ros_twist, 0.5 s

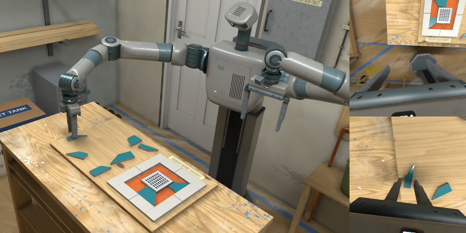R 666 -522 54, 0 0 -100, 40 92 0, 42. L 444 273 328, 0 0 -100, 0 -100 0, 128. Camera 1594 582 974, -74 -44 -50, -55 83 8

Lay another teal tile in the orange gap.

right_twist: {linear: {x: 0.001, y: 0.000, z: -0.024}, angular: {x: 0.00, y: 0.00, z: 0.00}}
right_gripper: {position: 0.042}
left_twist: {linear: {x: 0.000, y: 0.000, z: 0.000}, angular: {x: 0.00, y: 0.00, z: 0.00}}
left_gripper: {position: 0.128}
